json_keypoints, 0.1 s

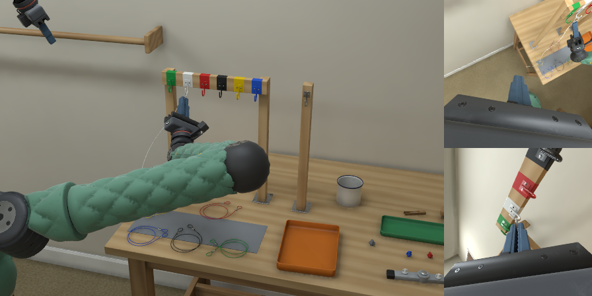R 790 -348 372, 80 31 52, 59 -60 -54, 3. L 668 36 575, 35 -24 -91, -58 -82 0, 0. Camera -808 -1103 1108, 83 32 -46, 36 -93 -1
{"right": {"points": [693.8, -385.7, 310.3, 782.8, -341.3, 378.5, 796.5, -355.4, 365.7]}, "left": {"points": [626.0, 65.6, 683.4, 661.8, 28.2, 574.7, 673.3, 44.5, 574.7]}}

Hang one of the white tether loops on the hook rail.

{"right": {"points": [693.9, -385.1, 310.5, 784.0, -342.1, 377.8, 795.7, -354.2, 367.0]}, "left": {"points": [625.8, 65.8, 683.5, 661.6, 28.1, 574.9, 673.2, 44.7, 574.8]}}
